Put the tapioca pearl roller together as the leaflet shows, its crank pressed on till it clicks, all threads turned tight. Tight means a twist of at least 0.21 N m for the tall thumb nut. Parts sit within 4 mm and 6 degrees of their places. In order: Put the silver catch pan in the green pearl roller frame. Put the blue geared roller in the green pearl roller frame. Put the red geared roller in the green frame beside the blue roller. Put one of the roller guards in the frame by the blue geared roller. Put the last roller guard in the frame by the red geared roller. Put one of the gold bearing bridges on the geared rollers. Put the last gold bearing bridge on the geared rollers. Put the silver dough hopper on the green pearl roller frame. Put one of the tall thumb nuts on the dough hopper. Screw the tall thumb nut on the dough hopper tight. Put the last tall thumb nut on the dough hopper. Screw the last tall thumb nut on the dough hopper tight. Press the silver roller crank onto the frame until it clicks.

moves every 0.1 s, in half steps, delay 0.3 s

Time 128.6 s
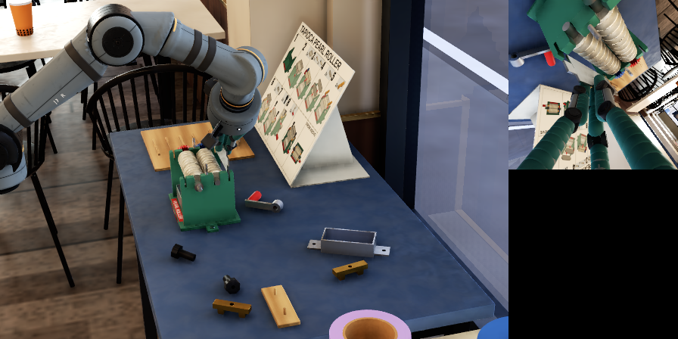C526 R482682655484576563403499476007e441604596

R500510500
R500510500
R500512500
R500512500
R500510500
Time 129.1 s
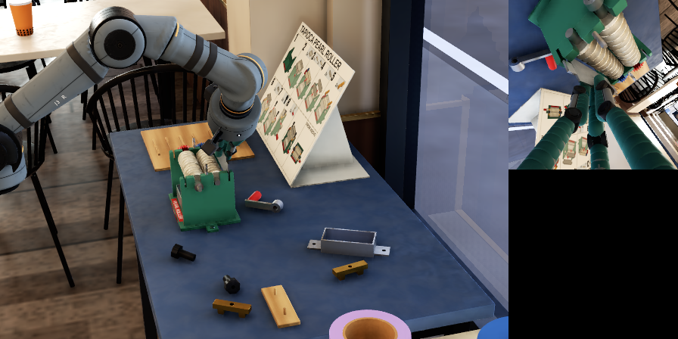C526 R482685654483576563403499476007e442605596

R500510500
R500510500
R500508500
hold
hold
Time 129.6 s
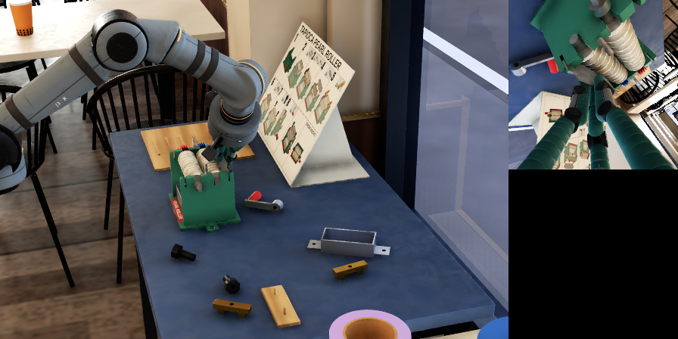C526 R482689654484576563403499476007e442607597

hold
R500502500500500500510
R500502500500500500506
hold
hold
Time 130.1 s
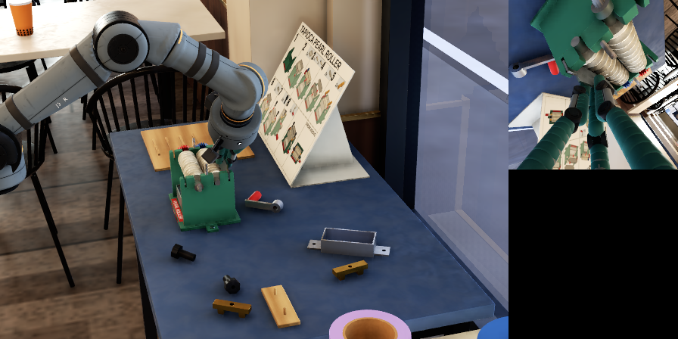C526 R482689655484576563403499476007e443607597

hold
R498498500
R500490498
R502474498499506504500
R502462500498514510500
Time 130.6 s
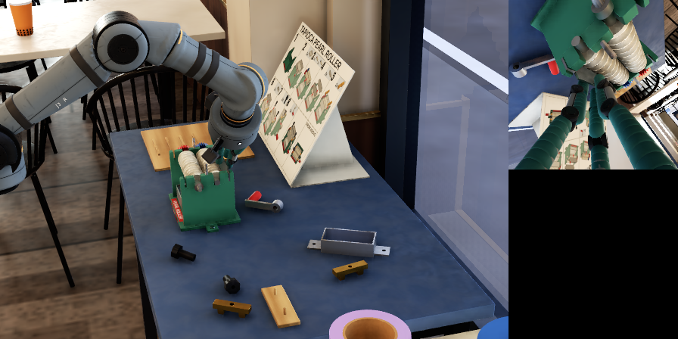C526 R482689654484576563403499476013e443607597

R501458514496528524500
R505462531496542536513
R505474552494554546500
R504484568492564555500
R504496582493568560500
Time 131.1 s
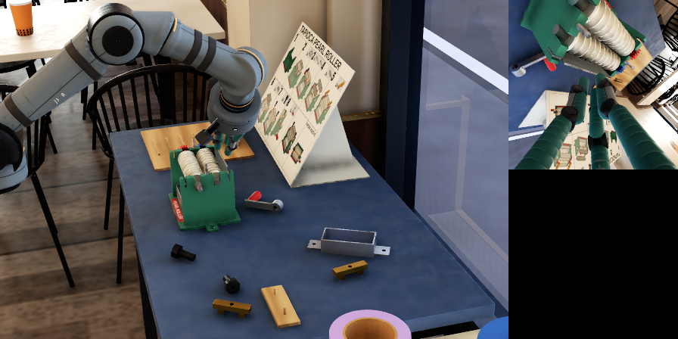C526 R482681656484575564401486492013e441604597

R504504590493570562500
R506508592493568562500
R505510596493568562500
R505514598493566562500
R507518601493566564500
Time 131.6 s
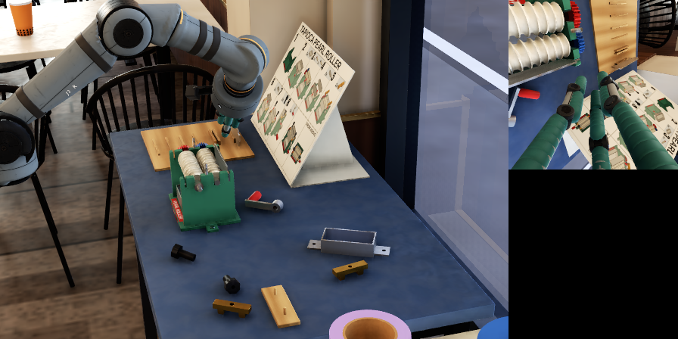C526 R483679677484571568436439548025e443604609

R507522601493566564500
R507524601495564564500
R505528598495564564500
R506532594494562566500
R504538592494560566500
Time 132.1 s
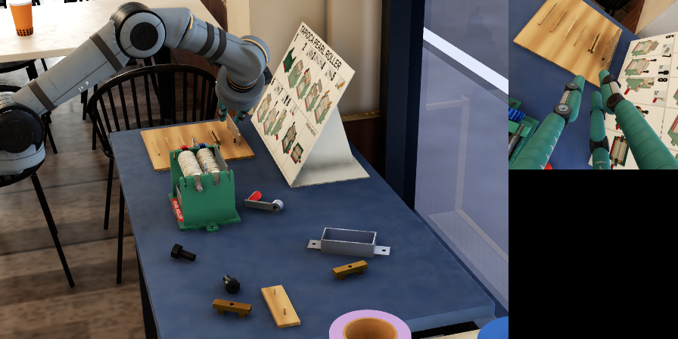C526 R484683705484566573519429568026e446611627

R505546586495558564500
R504546572496552554500
R503544553496542544500
R502534533499528530500
R503524519499516516500
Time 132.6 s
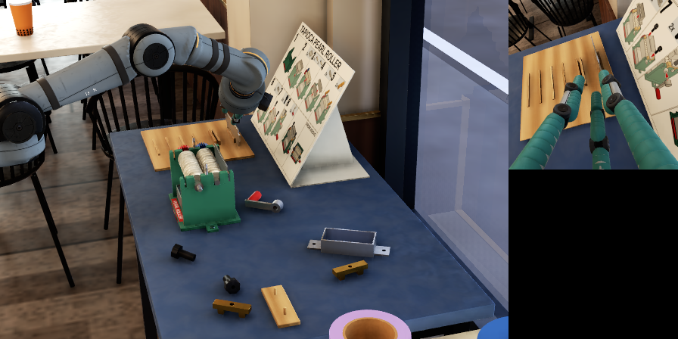C526 R485694729485561577585468542026e447627645

R505512507499508506500
R502504502500504502500
hold
hold
hold
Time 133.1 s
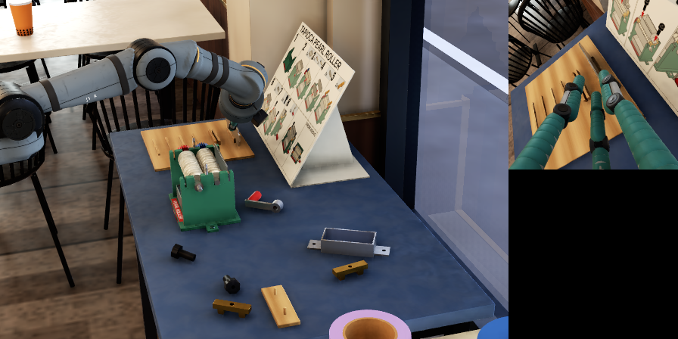C526 R485700736487560579596488525026e446636651

hold
R499510506502500500500
R496520511
R495530519
R496532522502500498500
R497528518
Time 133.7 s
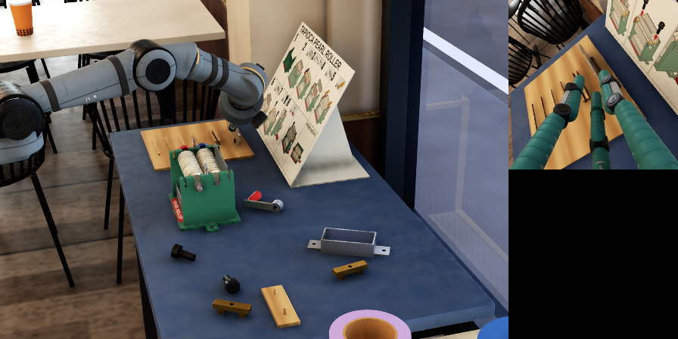C526 R485702737487559579596488525026e446637652

R498520512
R499514508
R499508504
R500504502
hold
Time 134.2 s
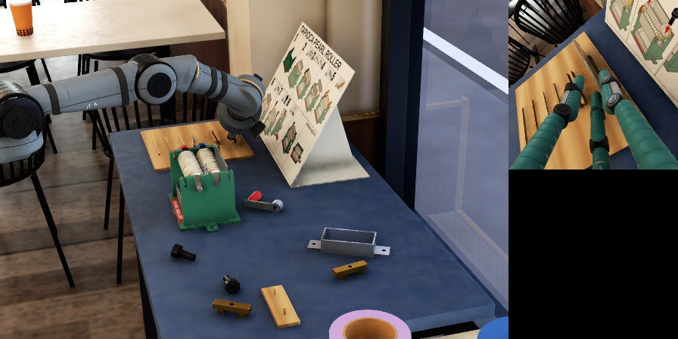C526 R484709741487559580596487525026e446645655

hold
R500500500500500500474
hold
hold
hold
R500500500
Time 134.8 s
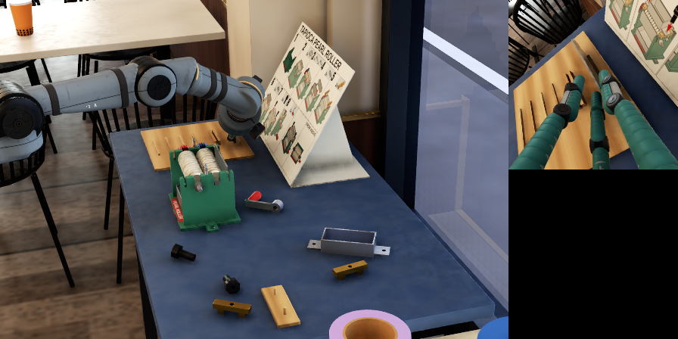C526 R484710742487559580596487525025e446646655

hold
hold
hold
hold
hold
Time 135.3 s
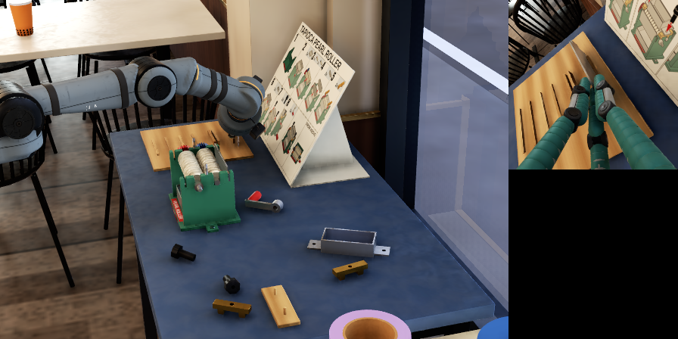C526 R484710742487559580596488525008e446646655

R500494500
R500484500
R498468498
R497452495
R494434489
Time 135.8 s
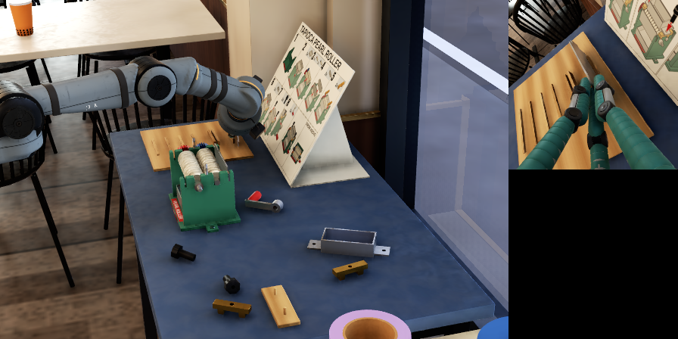C526 R484709742487559580596488525007e446646655

R491420480
R488410463497498504500
R485408447
R481418425499498504500
R477428411499498506500
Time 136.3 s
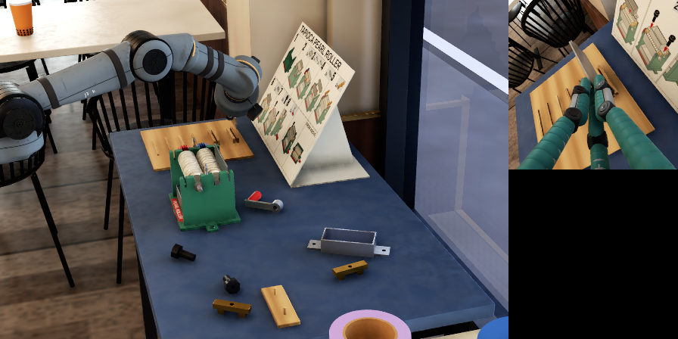C526 R483695739488558580596487524007e444630653

R475444398
R473458392497498506500
R471468387e482448418
R470476383497496506500
R470482381499496506500
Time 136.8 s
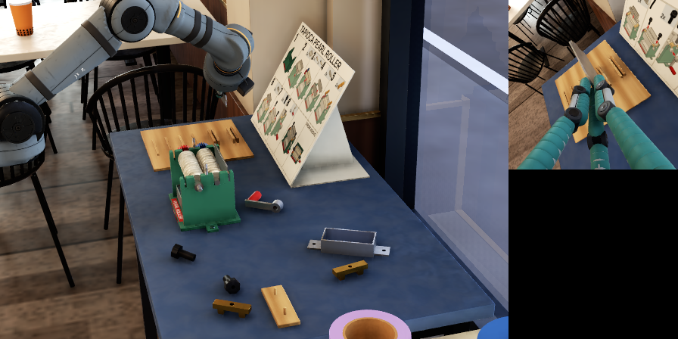C526 R478674719487559580597489524007e439605638

R470488383499498506500
R470496385497498506500
R470502381497496506500
R472508383499496506500
R472514383499498506500
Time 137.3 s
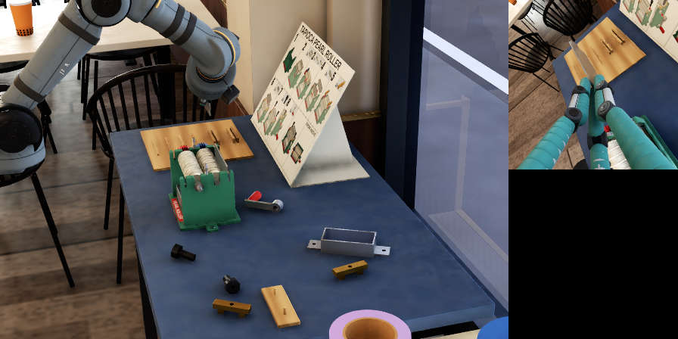C526 R470667687486559579597493523007e433592616

R474524396497498506500
R478534409497498506500
R484540432
R488540451
R493530472498500502500
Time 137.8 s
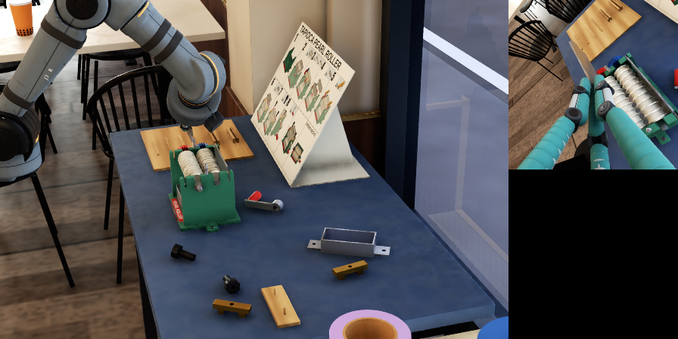C526 R462670656483560578597496524007e430588597

R496520487
R499510496
hold
R500500500
hold
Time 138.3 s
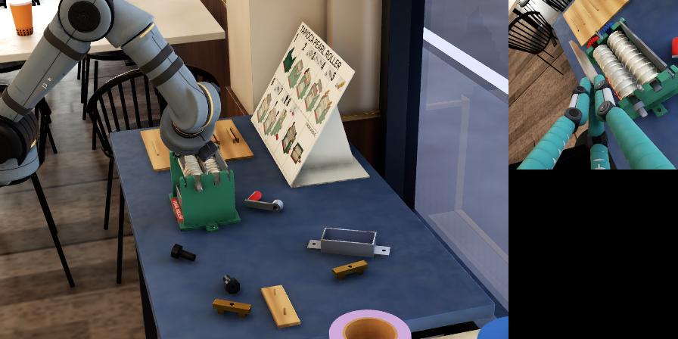C526 R459679645481561577597499524007e433591590

hold
R500500502
R499502504502500502500
R499502506
R499502506504502501500
R499504504
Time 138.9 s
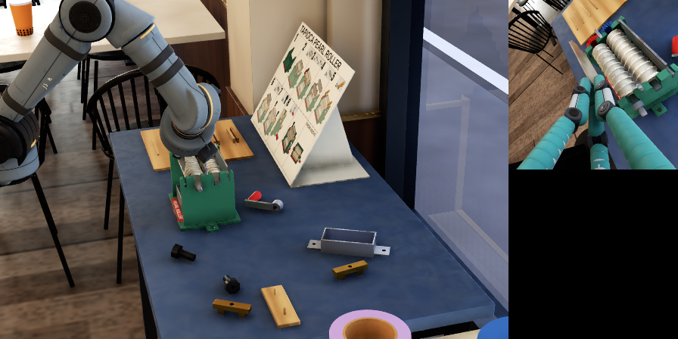C526 R459679645481561577597499524007e433591590

R500508500
R500510500
R500512500
R500512500
R500510500
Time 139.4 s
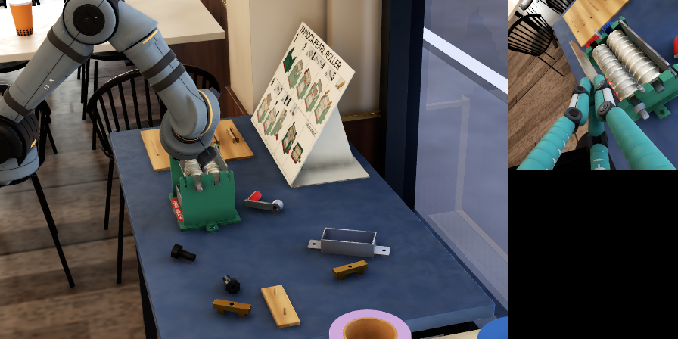C526 R459681646482559579597499524007e435593590

R500510500
R500512500
R500512500
R500512500
R500510500
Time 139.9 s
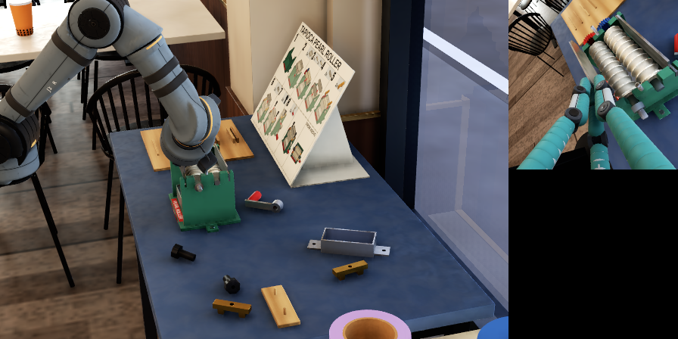C526 R459684646482559579597499523007e436594590

R500510500
R500510500
R500512500
R500512500
R500508500
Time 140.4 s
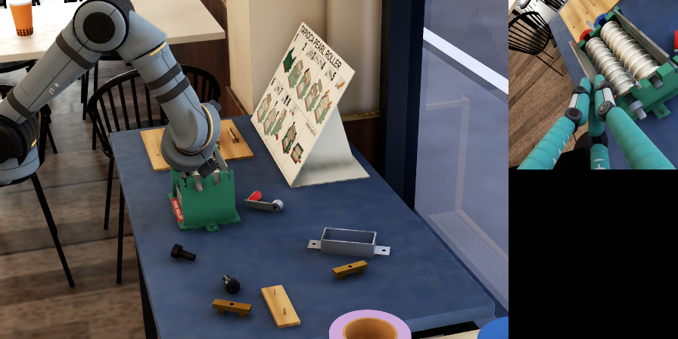C526 R459687646482559579597499523007e438596590

R500504500
hold
hold
R500500500500500500510
R500500500500500500506
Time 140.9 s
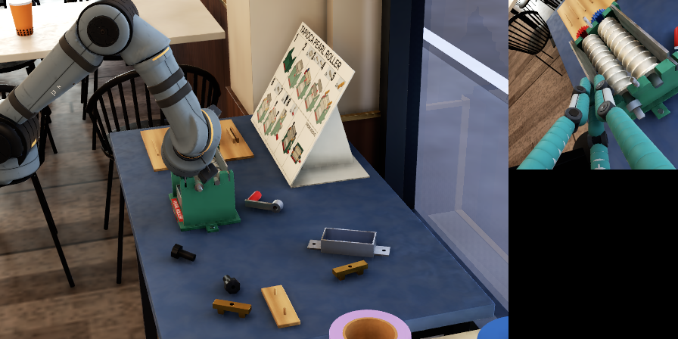C526 R459689646482559579597499523007e440597590

hold
hold
R500500500
R500494498
R501486496
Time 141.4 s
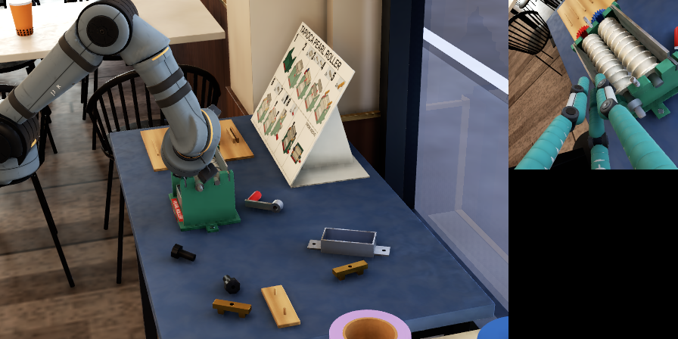C526 R459689646482559579597499523013e440597590

R504476489496502499500
R506466479491506496503
R511464459484512489500
R515468438478518484522
R521480414471526481500
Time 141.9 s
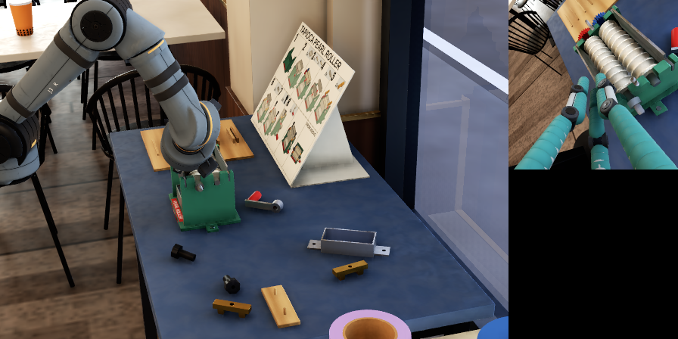C526 R460685644483561577598499522013e437595590

R524494397465530478500
R528506387462530475500
R529516383463530477500
R529524383465530478500
R527528385466528476500
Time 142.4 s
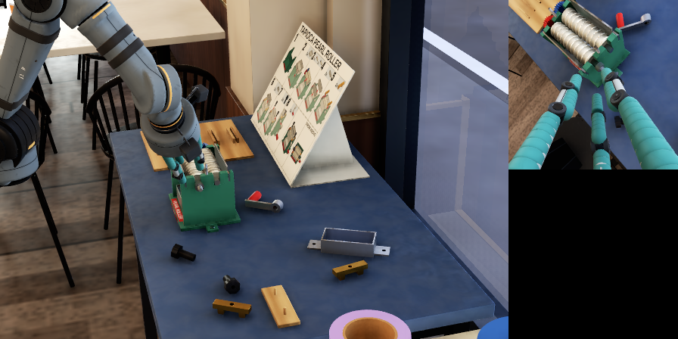C526 R465680622512580559599484502035e417582587

R525528393465526478500
R524528401469526480500
R520532412473524481500e514504511
R516534424476520484500e529512519
R513532437478518486500
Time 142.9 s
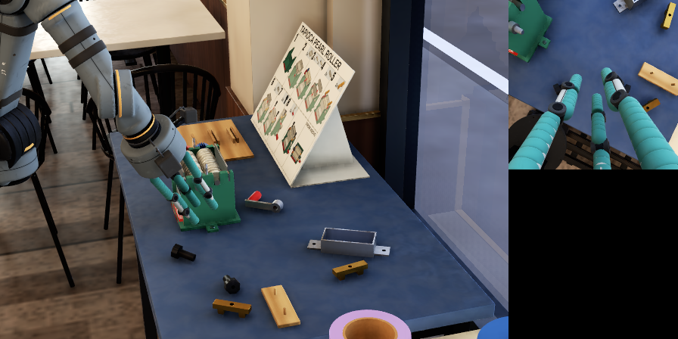C526 R472686591543587526590460484035e406578586

R516534442478518486500
R521540441478518484500
R523544441478520484500
R522544447478520486500
R518544458480516486500
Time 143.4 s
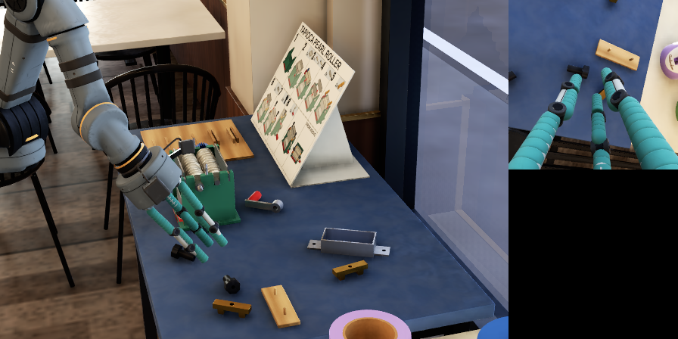C526 R478695572559581500579442477035e413582588

R513536472486512489500
R509524483491508494500
R507514493
hold
R500500502498500500500
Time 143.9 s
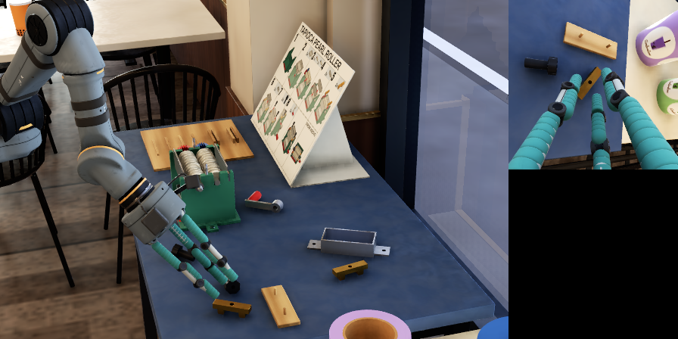C526 R482705560567572479568430476035e420596586

R500500502
hold
hold
hold
R505508497500502500500
